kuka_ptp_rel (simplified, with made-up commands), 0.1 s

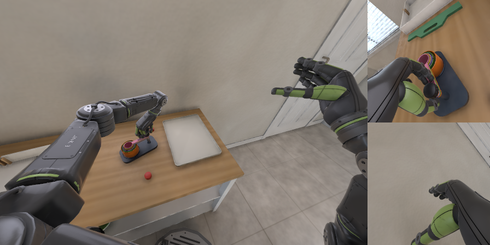R joints 34 30 0 143 31 -65 95, 455 -163 499, 58 81 -2, 77 -54 35, 96, tips 15 -12 123, 21 106 124, 4 106 125, -13 107 122, -28 104 102. L joints 82 29 -98 52 81 -113 161, 523 341 98, -3 0 -100, 76 -65 -2, 38, tips 15 -20 125, 24 -73 125, 6 -73 125, -10 -40 66, -21 -39 60. Torso joints 444. Base. Camera 105 20 619, 72 17 -67, 23 -97 0

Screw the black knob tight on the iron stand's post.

L: GRIP(27.8)
